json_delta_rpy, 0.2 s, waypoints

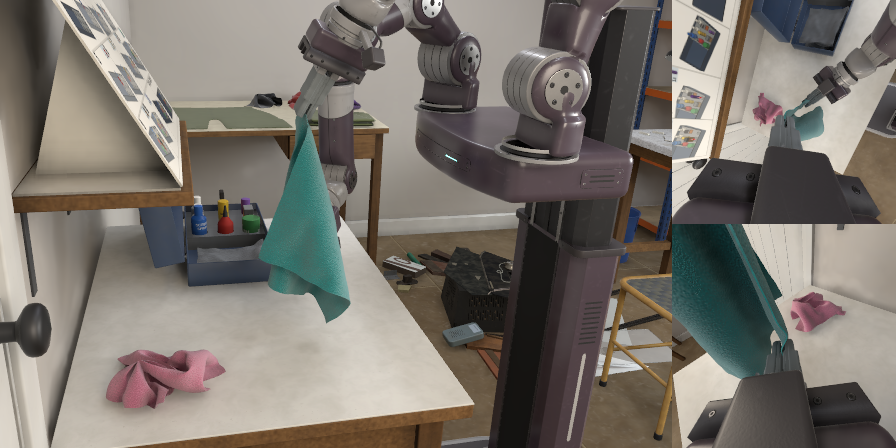R 443 101 138, 54 74 -40, 81 -59 0, 5. L 424 130 396, 42 -24 -87, -91 -13 -40, 2. Base. Camera 612 1099 574, -23 -91 -35, -97 23 3

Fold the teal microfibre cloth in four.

{"right": {"position": {"x": 0.0, "y": 0.4, "z": 0.0}, "rotation": {"roll": -0.4, "pitch": -0.3, "yaw": 0.4}, "grip": 0.00}, "left": {"position": {"x": -0.2, "y": 0.3, "z": 0.1}, "rotation": {"roll": 0.1, "pitch": 0.0, "yaw": 0.0}, "grip": 0.04}, "base": {"forward": 0.1, "left": -0.1, "turn_left": 0.0}}
